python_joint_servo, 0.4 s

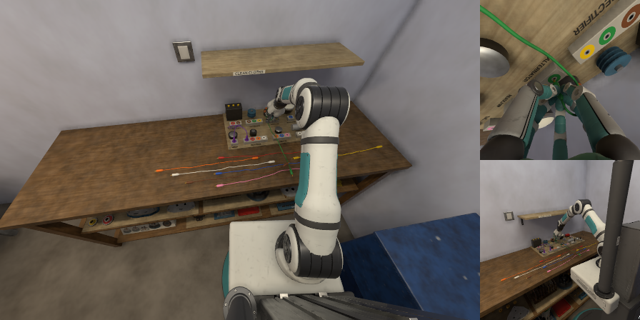R joints 4 44 79 9 25 -13, 824 -38 73, 53 3 -85, 85 1 53, 6, tips 0 -12 144, 11 -3 149, 6 9 146, -6 9 146, -11 -2 148. Torso joints 587. Base. Camera 14 185 724, 58 -2 -81, -3 -100 0
arm.servo_j([0.074, 0.776, 1.383, 0.164, 0.437, -0.224])
arm.gripper.move(0.006)
arm.move_thumb(0.000, -0.012, 0.144)
arm.move_index(0.011, -0.003, 0.149)
arm.move_middle(0.006, 0.009, 0.146)
arm.move_ring(-0.006, 0.009, 0.146)
arm.move_little(-0.011, -0.002, 0.148)
torso.move(0.587)
base.move(0.000, 0.000, 0.000)

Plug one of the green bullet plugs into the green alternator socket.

arm.servo_j([0.071, 0.767, 1.392, 0.157, 0.442, -0.216])
arm.gripper.move(0.003)
arm.move_thumb(0.000, 0.000, 0.136)
arm.move_index(-0.019, 0.006, 0.127)
arm.move_middle(-0.008, -0.011, 0.129)
arm.move_ring(0.008, -0.011, 0.129)
arm.move_little(0.018, 0.006, 0.127)
